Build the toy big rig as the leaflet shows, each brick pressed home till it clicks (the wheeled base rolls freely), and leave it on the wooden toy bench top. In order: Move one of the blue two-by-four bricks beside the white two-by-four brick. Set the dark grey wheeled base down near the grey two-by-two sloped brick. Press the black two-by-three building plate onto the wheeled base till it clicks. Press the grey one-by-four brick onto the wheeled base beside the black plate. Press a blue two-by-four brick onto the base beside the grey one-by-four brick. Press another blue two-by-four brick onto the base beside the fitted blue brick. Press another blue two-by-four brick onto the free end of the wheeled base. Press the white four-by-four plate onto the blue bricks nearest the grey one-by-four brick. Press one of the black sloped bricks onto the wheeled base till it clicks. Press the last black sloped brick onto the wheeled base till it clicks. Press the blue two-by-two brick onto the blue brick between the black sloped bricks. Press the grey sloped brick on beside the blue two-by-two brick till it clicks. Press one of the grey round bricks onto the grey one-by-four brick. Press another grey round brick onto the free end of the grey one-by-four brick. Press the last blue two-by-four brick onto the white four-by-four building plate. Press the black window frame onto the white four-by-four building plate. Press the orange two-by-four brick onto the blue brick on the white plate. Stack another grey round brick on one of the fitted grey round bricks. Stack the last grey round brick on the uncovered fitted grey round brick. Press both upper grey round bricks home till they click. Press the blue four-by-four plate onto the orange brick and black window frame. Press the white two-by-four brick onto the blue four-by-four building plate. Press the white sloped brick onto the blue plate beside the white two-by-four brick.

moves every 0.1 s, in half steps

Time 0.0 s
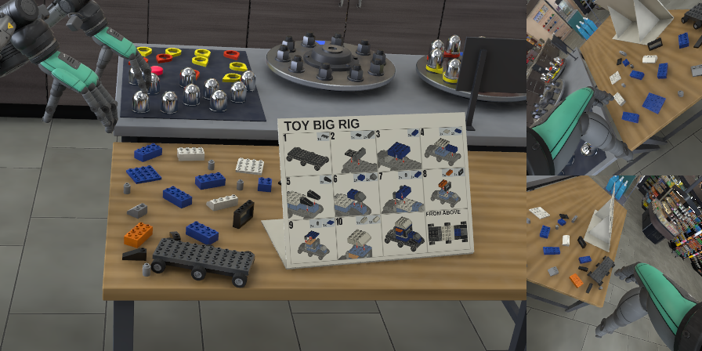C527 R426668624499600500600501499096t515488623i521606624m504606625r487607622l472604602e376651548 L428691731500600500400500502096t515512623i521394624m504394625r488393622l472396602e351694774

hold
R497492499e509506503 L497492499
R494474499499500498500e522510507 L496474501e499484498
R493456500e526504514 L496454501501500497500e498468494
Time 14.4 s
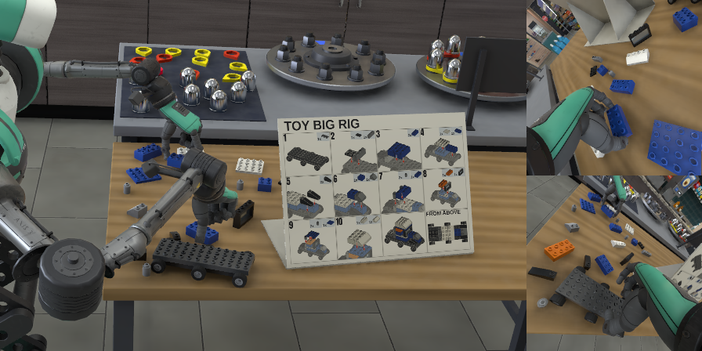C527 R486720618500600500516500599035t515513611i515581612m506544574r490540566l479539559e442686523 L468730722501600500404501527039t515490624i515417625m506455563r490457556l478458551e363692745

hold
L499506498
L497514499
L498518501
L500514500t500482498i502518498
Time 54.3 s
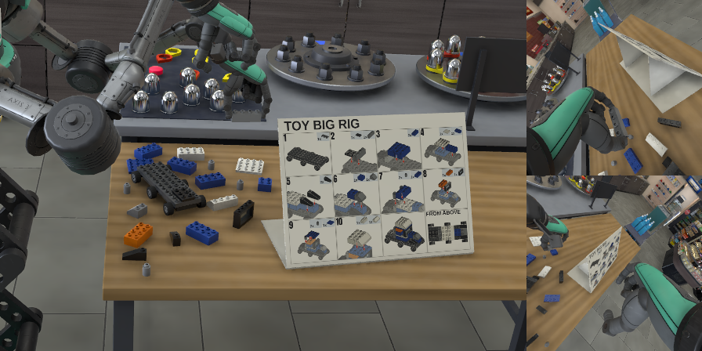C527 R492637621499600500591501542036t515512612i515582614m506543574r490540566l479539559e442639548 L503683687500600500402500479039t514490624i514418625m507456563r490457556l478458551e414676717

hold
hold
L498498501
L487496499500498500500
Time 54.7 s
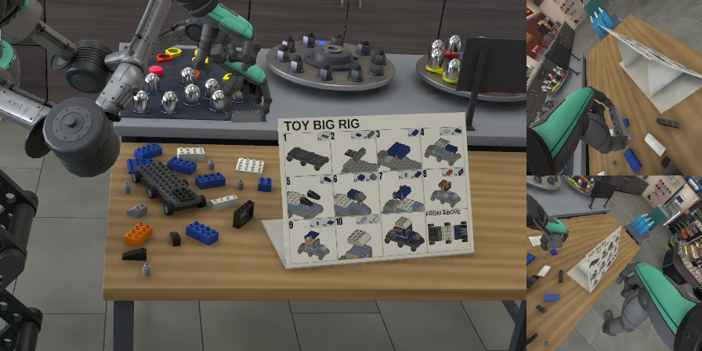C527 R492637619499600500591500541036t515512612i515582614m506543574r490540566l479539559e442639547 L503683686500600501402501479039t514490624i514418625m507456563r490457556l478458551e414677717

L470496491500496500500
L447506482500494500500
L431520476498494501500
L423538475498492501500
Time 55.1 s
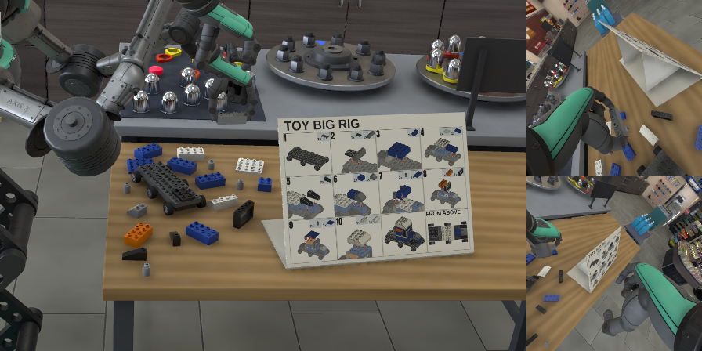C527 R492637619499600500591501541036t515512612i515582614m506543574r490540566l479539559e442639548 L494685683501600500403501475039t514490624i514418625m507456563r490457556l478458551e409681717

L421554476498490501500
L427566477498490501500
L434574477498490501500
L443582480498490501500
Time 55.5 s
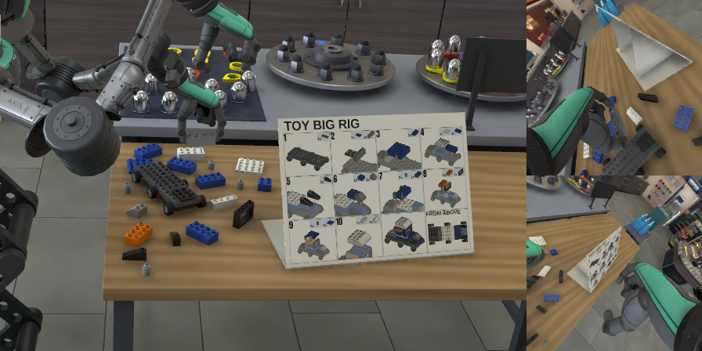C527 R492637620499600500591501541036t515512612i515582614m506543574r490540566l479539559e442639548 L479698678501600499405500468039t514490624i514418625m507456563r490457556l478458551e396689718

L451586485498490501500
L462584487498492501500e448518506
L472578490500492500500e460512505
L482562495500494500500
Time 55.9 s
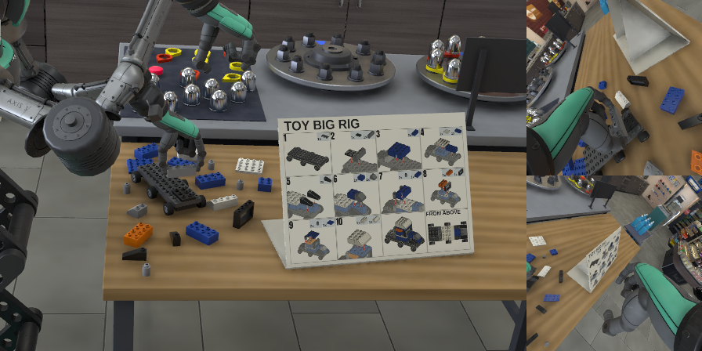C527 R492637620499600500591501541036t515512612i515582614m506543574r490540566l479539559e442639548 L470715675501600499407500462039t514490624i514418625m507456563r490457556l478458551e385694719

R500500500 L491542497500496500500
L497520499
hold
hold
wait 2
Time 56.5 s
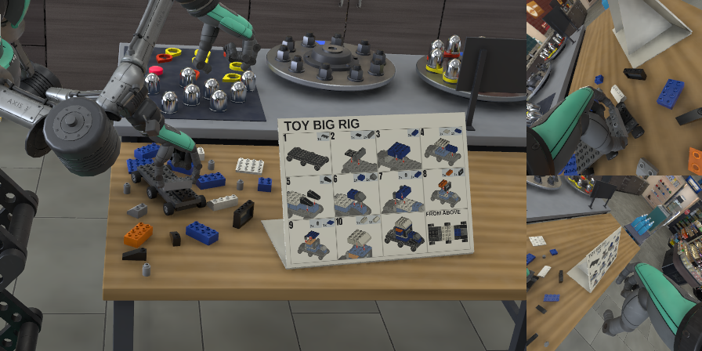C527 R492637620499600500591501541036t515512612i515582614m506543574r490540566l479539559e442639548 L469721675501600499408500460039t514490624i514418625m507456563r490457556l478458551e382694719

hold
L500498500
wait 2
L498496508500494500500
L496494519500488500500
L494496531500482500500
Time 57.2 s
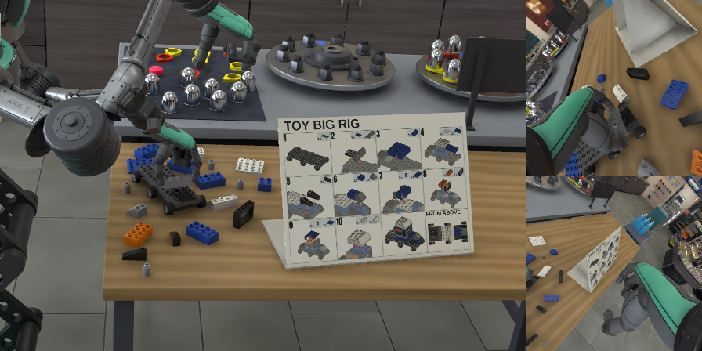C527 R492637619499600500591501541036t515512612i515582614m506543574r490540566l479539559e442639548 L469720677501600499410500457039t514490624i514418625m507456563r490457556l478458551e382694719

L494500538501478502500
L496504534501482502500
L497506524500486500500
L498504511
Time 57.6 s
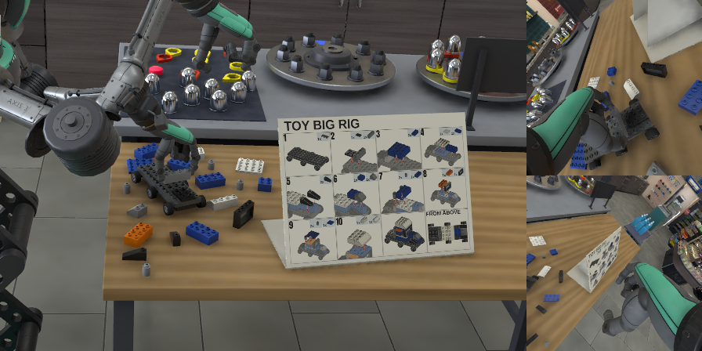C527 R492637620499600500591501541036t515512612i515582614m506543574r490540566l479539559e442639548 L468721683500600499416500446039t514490624i514418625m507456563r490457556l478458551e380695719

hold
hold
L500508500502500499500
L502518499
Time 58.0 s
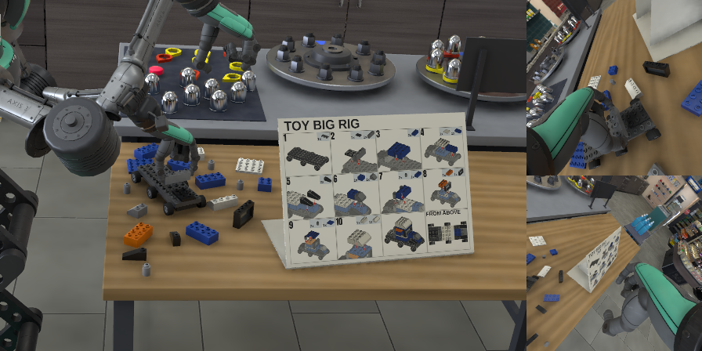C527 R492637619499600500591501541036t515512612i515582614m506543574r490540566l479539559e442639548 L468722684501600499417500445039t514490624i514418625m507456563r490457556l478458551e379695719

L502520499
L499514498
L499508498
L500502500
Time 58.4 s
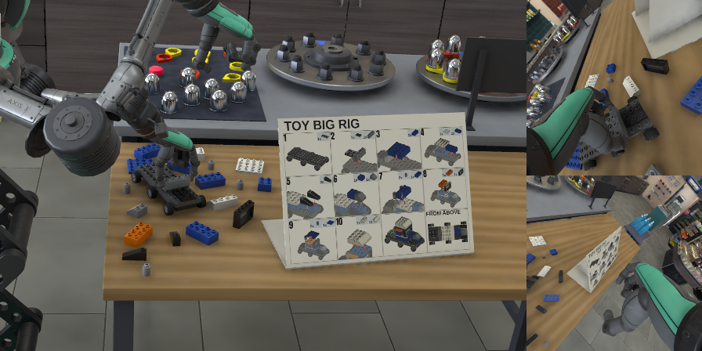C527 R492637620499600500591501541036t515512612i515582614m506543574r490540566l479539559e442639548 L468725683501600499417500445039t514490624i514418625m507456563r490457556l478458551e379695719

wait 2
L500500500
L502502499499500498500
hold
L501502497
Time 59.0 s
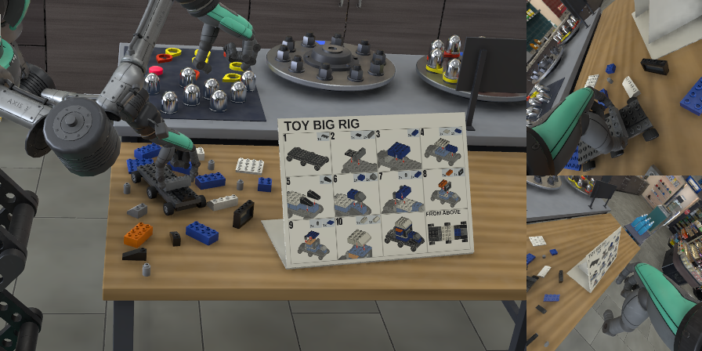C527 R492637620499600500591501541036t515512612i515582614m506543574r490540566l479539559e442639548 L468725683502600499417501445039t514490624i514418625m507456563r490457556l478458551e378695719

L501502497
L500504500
L500508500
L500510500
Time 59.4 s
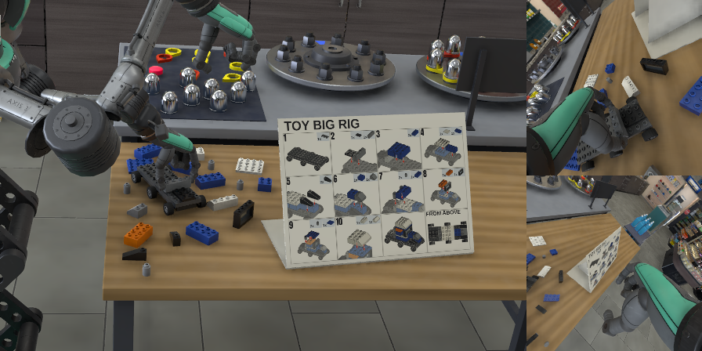C527 R492637619499600500591500541036t515512612i515582614m506543574r490540566l479539559e442639548 L468726683502600499417501445039t514490624i514418625m507456563r490457556l478458551e378695719

L500512500
L498516501
L498520501498500501500
L498520501
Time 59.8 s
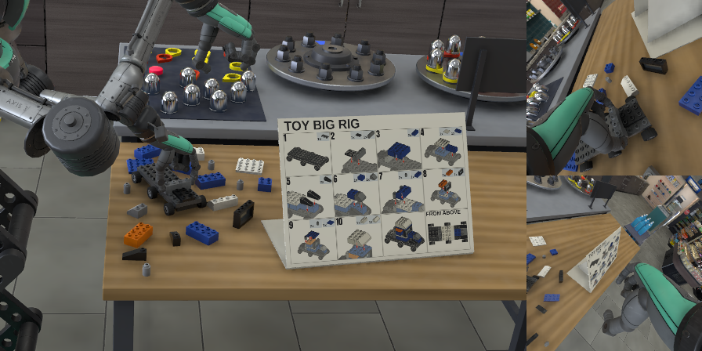C527 R492637619500600500591500541036t515512612i515582614m506543574r490540566l479539559e442639548 L469727683502600498417501445039t514490624i514418625m507456563r490457556l478458551e378695719

hold
hold
hold
L498512501
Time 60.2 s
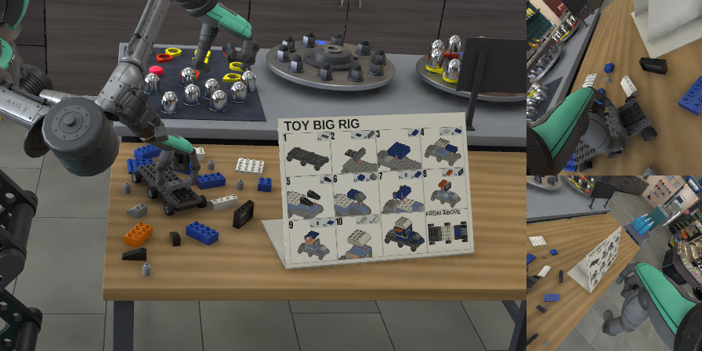C527 R491637619500600500591500541036t515512612i515582614m506543574r490540566l479539559e442639548 L469727683503600498417501445039t514490624i514418625m507456563r490457556l478458551e378695719

L497508502
L498504501
L498502501t501479498i503521498
L498500501t500493500i501507500
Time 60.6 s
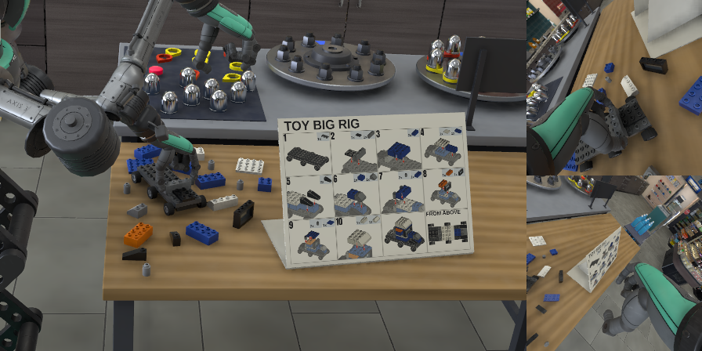C527 R492637619499600500591501541036t515512612i515582614m506543574r490540566l479539559e442639548 L468727683502600498417500445039t515490624i515418625m507456563r490457556l478458551e378695719

Lt500501500i500499500
Lt500501500i499499500
Lt500501500i500498500
Lt500502500i500498500
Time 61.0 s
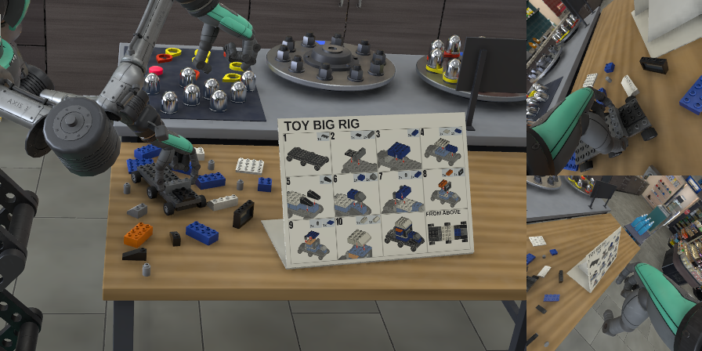C527 R492637619499600500591500541036t515512612i515582614m506543574r490540566l479539559e442639548 L468727683502600498417500445042t515492624i514415625m507456563r490457556l478458551e378695719

Lt500505500i500495500m500500502r500501501l500501501
Lt500505500i500494500m500501506r500500503
L500500500i500496500m500502507r500501504l501502505
Lt500501500m500501507r500503504l501501503
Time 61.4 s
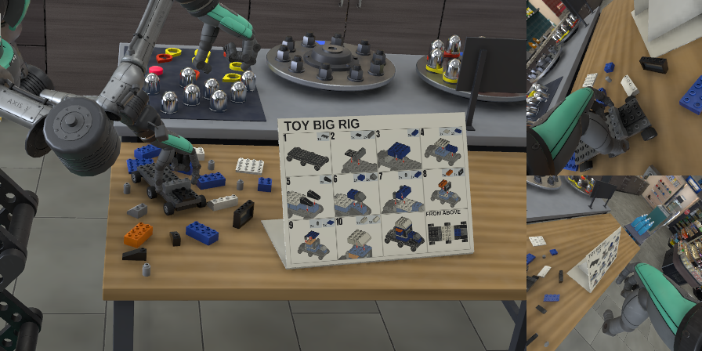C527 R492637620499600500591500541036t515512612i515582614m506543574r490540566l479539559e442639548 L468727683502600498417500445049t515497624i515409625m507457568r490458558l478459552e378695719

Lm500500505r500502506l501501506
Lm500499504
Lr500500504l500501504
Ll500500502
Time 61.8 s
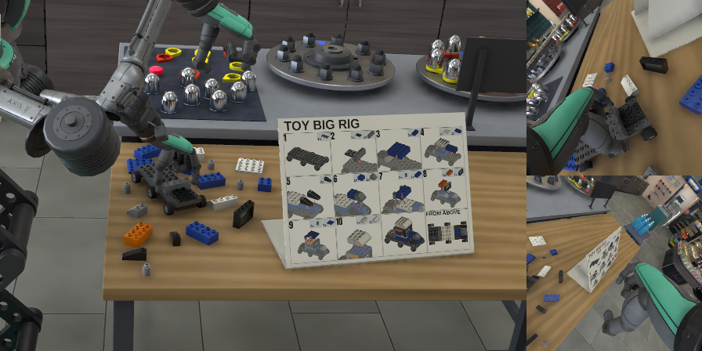C527 R492637620499600500591501541036t515512612i515582614m506543574r490540566l479539559e442639548 L468727683502600498417500445049t514497624i515409625m507456574r490460565l478461559e378695719

Lr500500502
L500496500
L500484500
L502468503
L517460522500504500500e518488517
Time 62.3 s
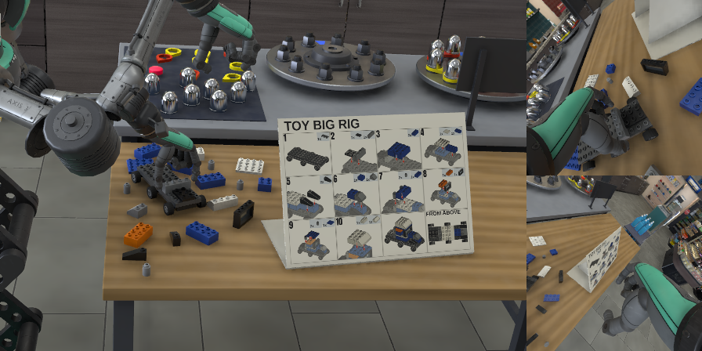C527 R492637620499600500591501541036t515512612i515582614m506543574r490540566l479539559e442639548 L468724683502600498417500445049t514497624i515410625m507456574r490460566l478460559e378695719

L533462545503506501500t500501500i500499500e525482527
L549478566503506501500e524480529
L558498576501506502500e522480529
L558512576501508502500
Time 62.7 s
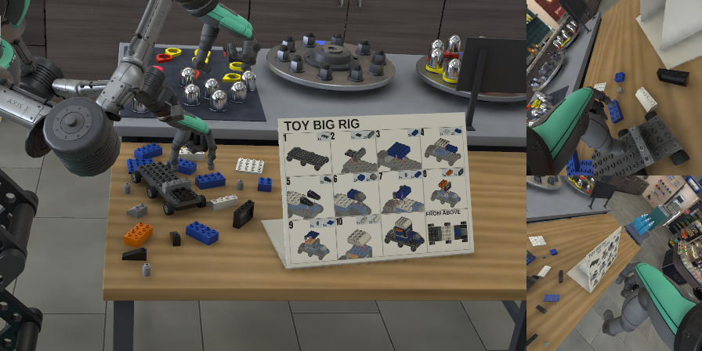C527 R492637620499600500591500541036t515512612i515582614m506543574r490540566l479539559e442639548 L477719696501600499414500448050t514498624i514409625m507456574r490460566l478460559e383691725

L550520568501508502500
L536524550
L523522530502502499500
L509512513502502499500
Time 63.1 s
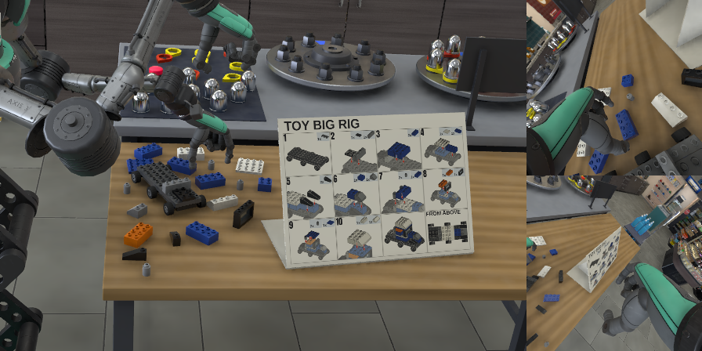C527 R492637620499600500591500541036t515512612i515582614m506543574r490540566l479539559e442639548 L486724707500600500412500452051t514498624i514409625m507456574r490460566l478460559e386689728

hold
L500500500
L500500500
L500502500
L499512498
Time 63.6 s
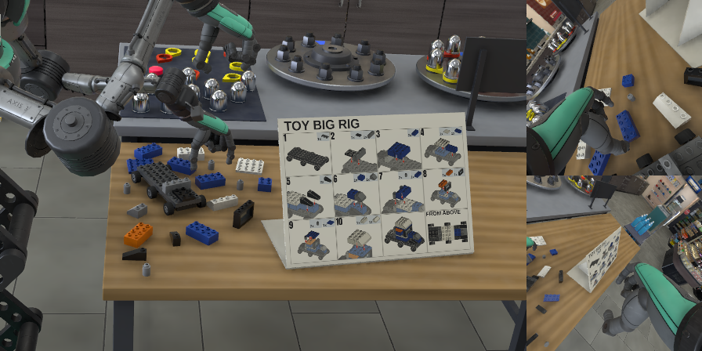C527 R492637620499600500591501541036t515512612i515582614m506543574r490540566l479539559e442639548 L486724707500600500412500452051t514498624i514409625m507456574r490460566l478460559e386689728

L496524498500498500500
L496536498
L500540500
L500536500
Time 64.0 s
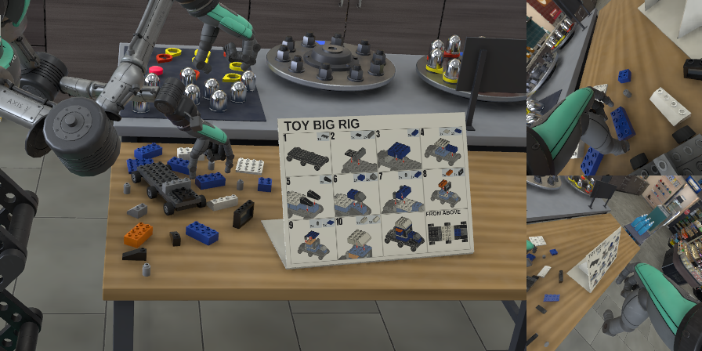C527 R492637620499600500591500541036t515512612i515582614m506543574r490540566l479539559e442639548 L486731707500600500413500451051t514498624i514409625m507456574r490460566l478460559e384690727

L500524500
L500512500
hold
hold
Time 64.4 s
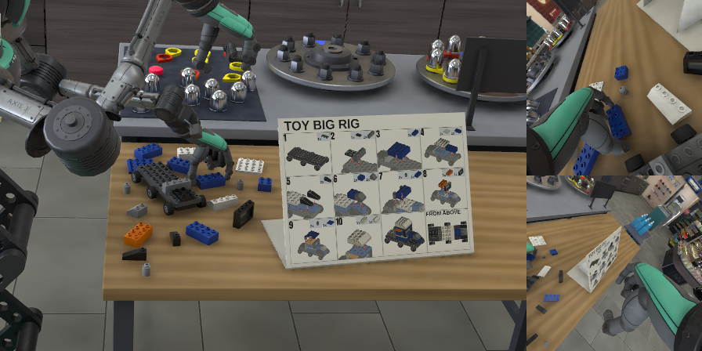C527 R492637620499600500591501541036t515512612i515582614m506543574r490540566l479539559e442639548 L486735707500600500413500451051t514498624i514409625m507456574r490460566l478460559e384690726

Lt501497500i501503500
Lt501495500i501505500
Li500505500
Lt500495500i500506500
Lt500495500i500506500
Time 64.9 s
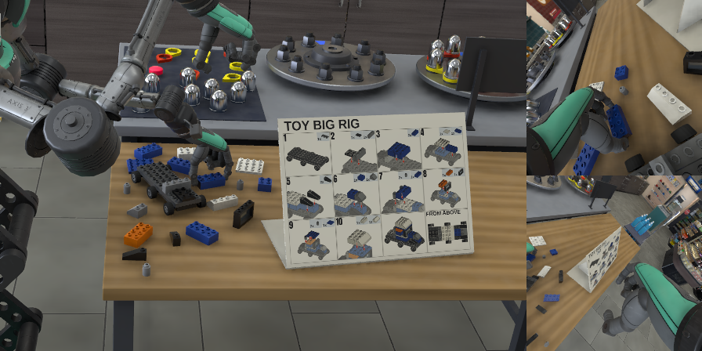C527 R492637620499600500591501541036t515512612i515582614m506543574r490540566l479539559e442639548 L486735707500600500413500451042t515493624i515415625m507456574r490460566l478460559e384690726

Li500505500
hold
Lt501488499i501512499m500500498r500500498l501500498
Lt501479498i502521498m500500497r500500497
Lt501476497i502523497l501500497
Lt501475497i502525496m500500497r500500497
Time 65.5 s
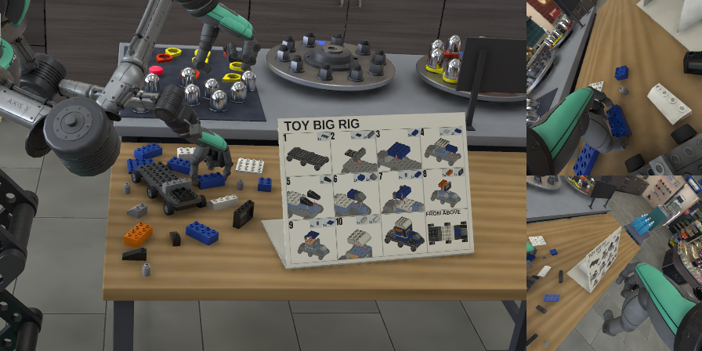C527 R492637620499600500591501541036t515512612i515582614m506543574r490540566l479539559e442639548 L486735707500600500413500451039t515490624i515418625m507456571r490460563l479460557e384690726

Lm500500497r500500497l500500498
Lm500500497l500500498
Lm500500497r500500497l500500498
hold
L499496498m500500497r500499497l500499498
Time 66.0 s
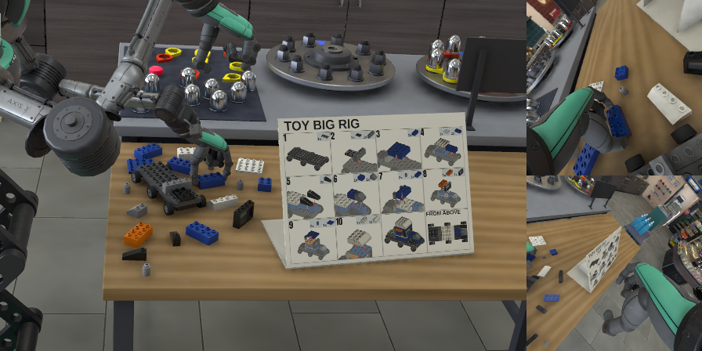C527 R492637620499600500591501541036t515512612i515582614m506543574r490540566l479539559e442639548 L486735707500600500413500451039t515490624i515418625m507456567r490460560l479460554e384690726

L496484498
L494468494500498500500m500500497r500499498l500499498
L483446485500496500500
L468434473500494500500m500499498r499499498l500499498
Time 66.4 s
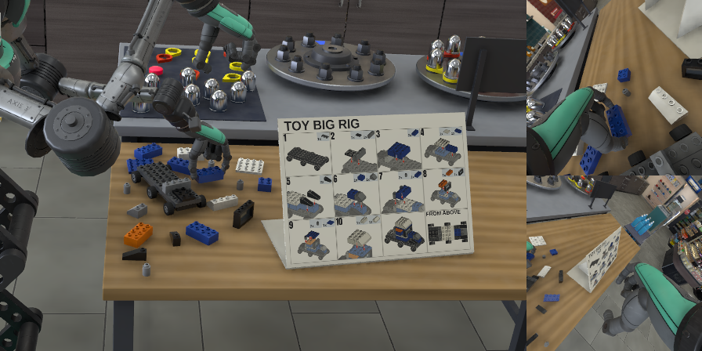C527 R492637620499600500591501541036t515512612i515582614m506543574r490540566l479539559e442639548 L484728706500600500413500450039t515490624i515418625m507456564r490459558l478459552e384690726

L451436458500494500500e489502502
L437448446500494500500e486506497
L431468443501494502500r500498499e479510490
L434486445499494503500e477514484
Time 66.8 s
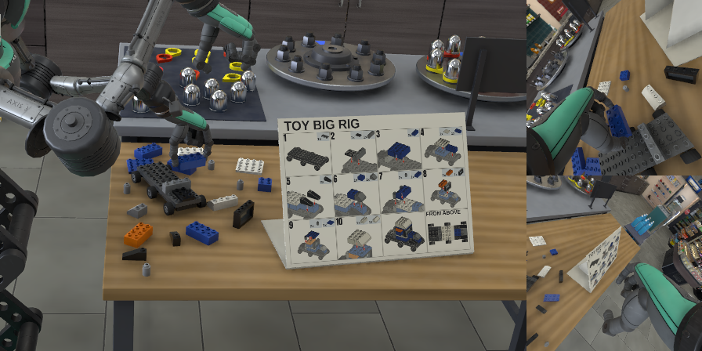C527 R492637619499600500591501541036t515512612i515582614m506543574r490540566l479539559e442639548 L472717696501600501416501447039t515490624i515418625m507455563r490458556l478458551e380692726

L449500457498494501500e481512486
L466508470
L483506485
L494502494501500502500
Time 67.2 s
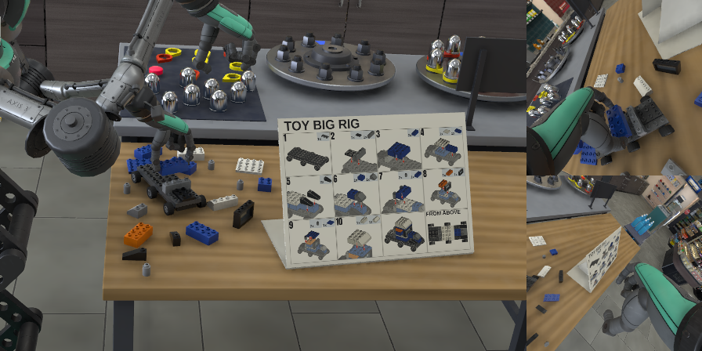C527 R492637619499600500591501541036t515512612i515582614m506543574r490540566l479539559e442639548 L465718689500600500417500444039t515490624i515418625m507455563r490457556l478458551e377693724

hold
hold
L502508499
L503518498
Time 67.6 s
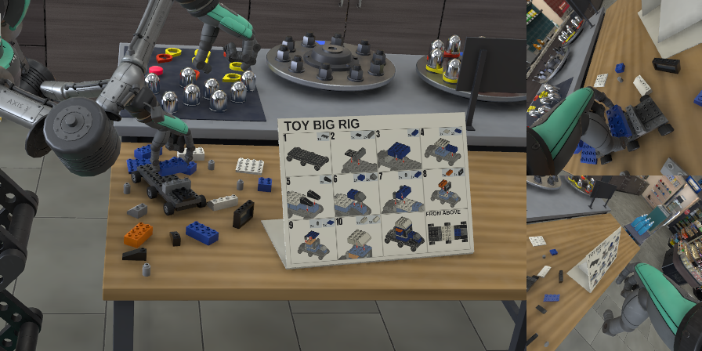C527 R492637620499600500591500541036t515512612i515582614m506543574r490540566l479539559e442639548 L465719689500600501417500444039t515490624i515418625m507455563r490457556l478458551e377694723

L503526498
L500528500
L500522500
L498516501
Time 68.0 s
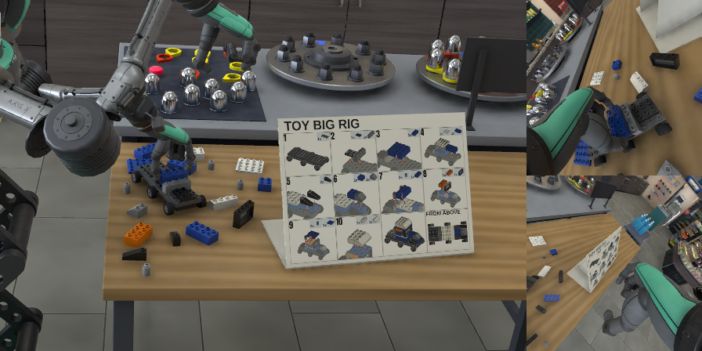C527 R492637620499600500591501541036t515512612i515582614m506543574r490540566l479539559e442639548 L465724689500600501417500444039t515490624i515418625m507455563r490457556l478458551e376694723

hold
L500502500
hold
hold
L501500497499502498500
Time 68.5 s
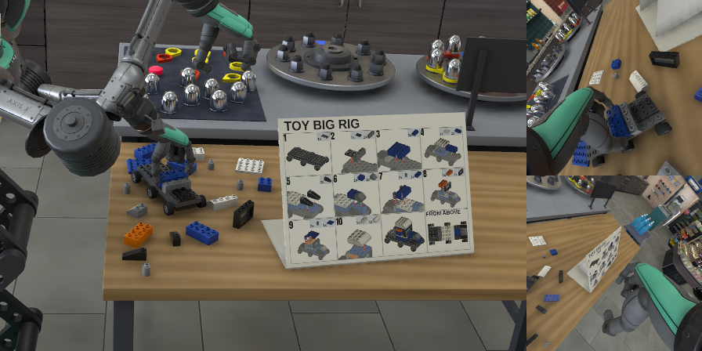C527 R492637620499600500591501541036t515512612i515582614m506543574r490540566l479539559e442639548 L465725689500600501417500444039t515490624i515418625m507455563r490457556l478458551e376694723

L501500494
hold
L499502498t503475496
L500504500
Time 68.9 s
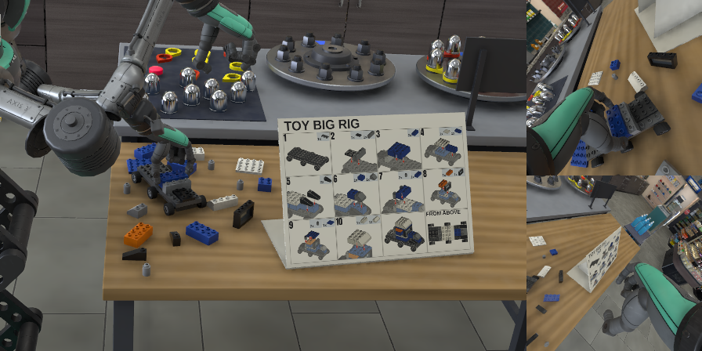C527 R492637619499600500591501541036t515512612i515582614m506543574r490540566l479539559e442639548 L465725688501600500417501445039t515490624i515418625m507455563r490457556l478458551e375694723

L500506500
hold
hold
hold
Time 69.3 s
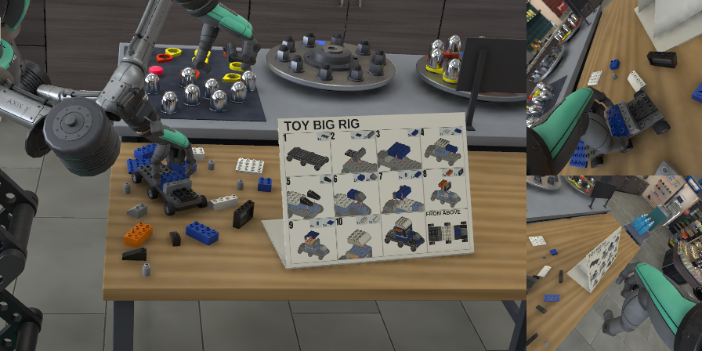C527 R492637619499600500591500541036t515512612i515582614m506543574r490540566l479539559e442639548 L465726688501600500417501445039t516490624i515418625m507455563r490457556l478458551e375694723

L500506500498500501500t502465493i504535492
L500510500t502461491i504539490
L498514501t503459490i505540489
L498520501499500503500
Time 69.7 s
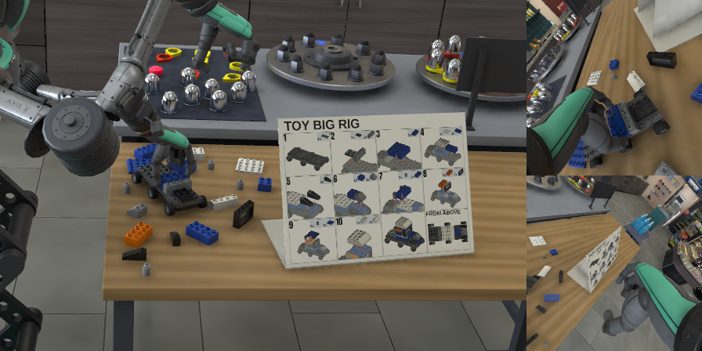C527 R491637619500600500591500541036t515512612i515582614m506543574r490540566l479539559e442639548 L465726688501600499416500445038t516490624i516418625m507455563r490457556l478458551e375694723

L498524501i505540489
L498528501499500506500t501459490
L499532503
L499532503497502507500
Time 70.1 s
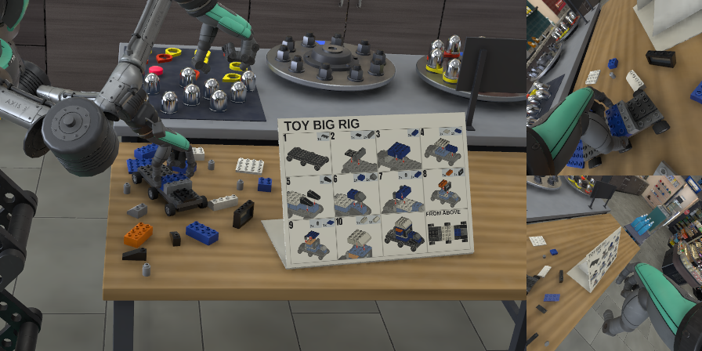C527 R491637619500600500591500541036t515512612i515582614m506543574r490540566l479539559e442639548 L466727687500600498416499445038t516490624i515418625m507455563r490457556l478458551e375694722

L498530504
hold
hold
hold
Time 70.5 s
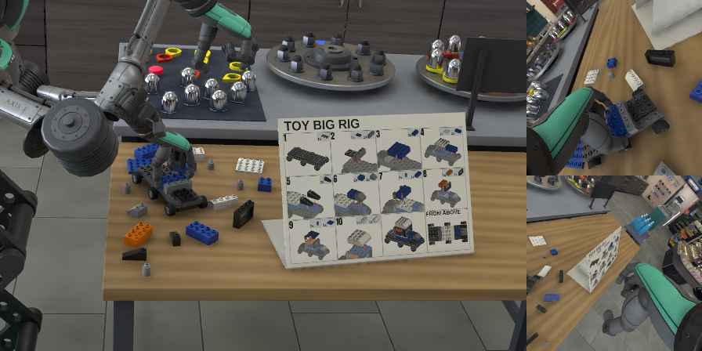C527 R491637619500600500591500541036t515512612i515582614m506543574r490540566l479539559e442639548 L466728688499600497416498446038t516490624i515418625m507455563r490457556l478458551e375694722

L497520502
L498512504
L498506504
L499502503t501468494i503531494
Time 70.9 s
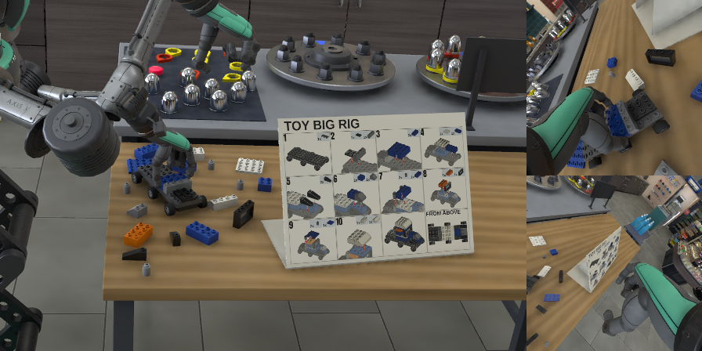C527 R492637619499600500591500541036t515512612i515582614m506543574r490540566l479539559e442639548 L466727688498600498416497446039t516490624i515418625m507455563r490457556l478458551e375694722

L498502501t500489499i501511499
Lt500501500i500499500
Li501499500
Lt500501500i500498500
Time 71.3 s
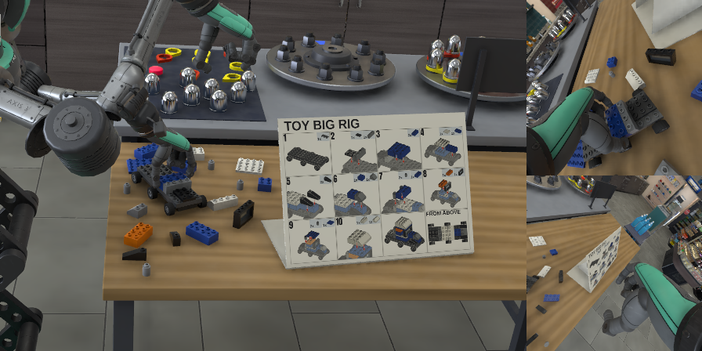C527 R492637620499600500591500541036t515512612i515582614m506543574r490540566l479539559e442639548 L465728688498600498416497446042t516492624i514416625m507455563r490457556l478458551e375694722

Lt500501500i500498500
Lt500505500i500495500m500500502r500501501l500501501
Lt500507500i501493500m500501506r500501502
Lt500504500i501495500r500502506l501502505
Lt499501500i500498500m500500506r500501504l501501504
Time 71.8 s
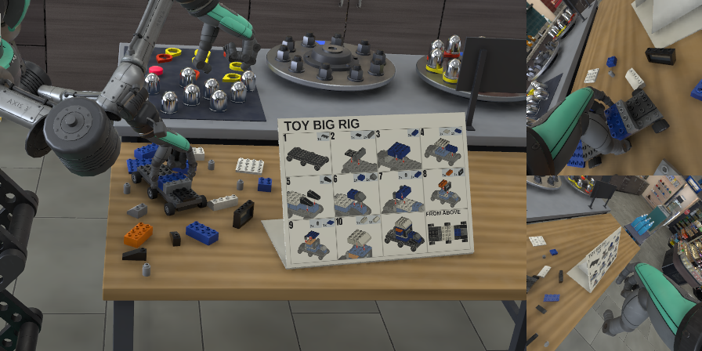C527 R492637620499600500591500541036t515512612i515582614m506543574r490540566l479539559e442639548 L465728688497600498416496446051t516498624i515409625m507456568r490458558l478460552e375694722

Lm500500506r500502507l501502504
Lr500501505l500501505
Lt500499500
Lr500500502
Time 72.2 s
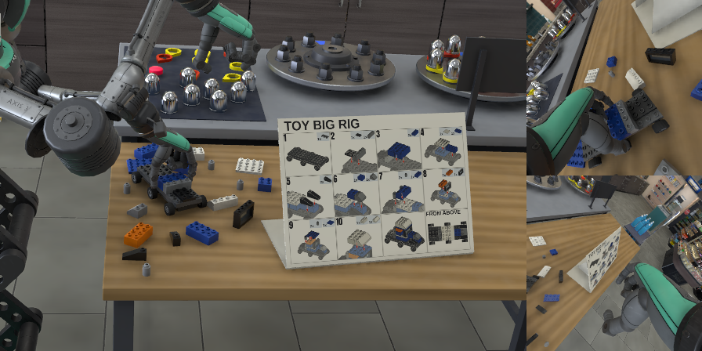C527 R492637620499600500591501541036t515512612i515582614m506543574r490540566l479539559e442639548 L465728688497600498416496446050t515498624i515409625m507456573r490460565l478461559e375694722

Lm500500501r500500501
L500496500
L500480500
L501464504t500501500i500499500
L502460518500512500500
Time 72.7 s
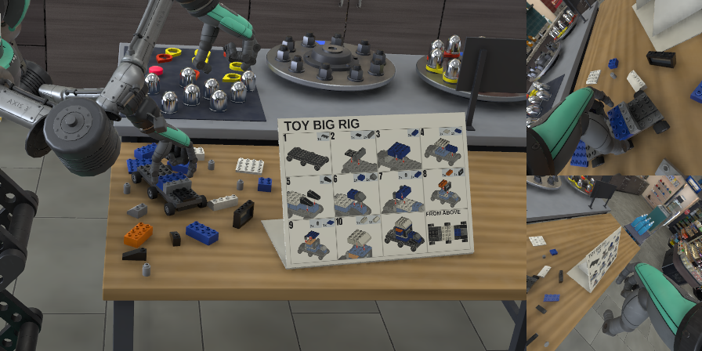C527 R492637619499600500591501541036t515512612i515582614m506543574r490540566l479539559e442639548 L465724688497600497416496445050t515497624i515409625m507456574r490460566l478461560e376694723

L502468532500526500500
L502478547501534497500e480466564
L502490554499538498500
L505498557499540498500
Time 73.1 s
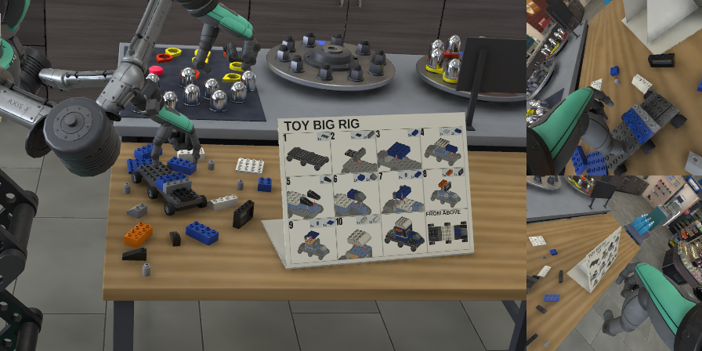C527 R492637620499600500591500541036t515512612i515582614m506543574r490540566l479539559e442639548 L466719697498600498406497465051t515498624i515408625m507456574r490460566l478461560e373688734

L503502555499540498500
L503504555501538497500
L503508555501538497500
L503510555499538498500
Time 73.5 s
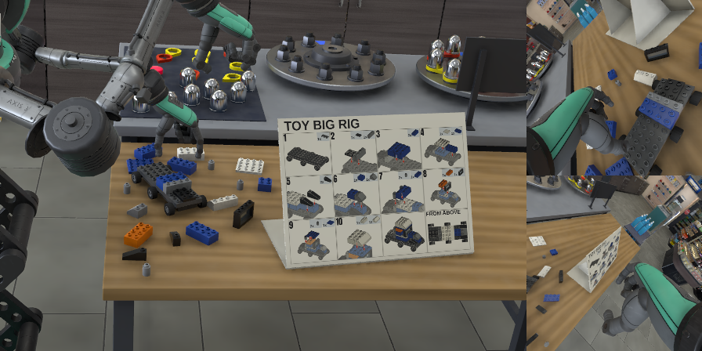C527 R492637619499600500591500541036t515512612i515582614m506543574r490540566l479539559e442639548 L467720708499600499400499493051t515498624i515408625m507456574r490460566l478461560e367678746

L503512555500538500500
L504516553500538500500
L502518547499534498500
L502516535499526498500
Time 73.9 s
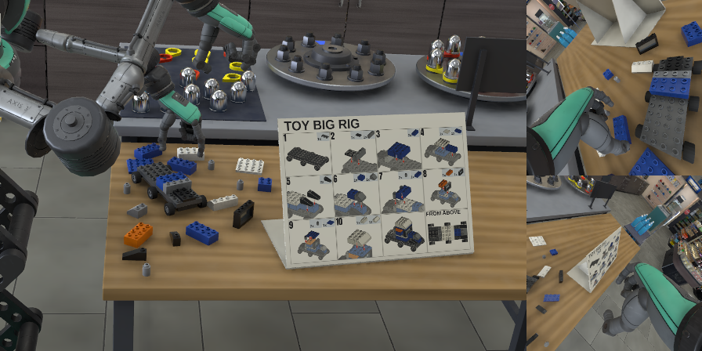C527 R492637620499600500591501541036t515512612i515582614m506543574r490540566l479539559e442639548 L468723719499600499402499520051t515498624i515408625m507456574r490460566l478461560e365669753

L500512522501518497500
L499506510502510499500
L499502503500504500500
hold
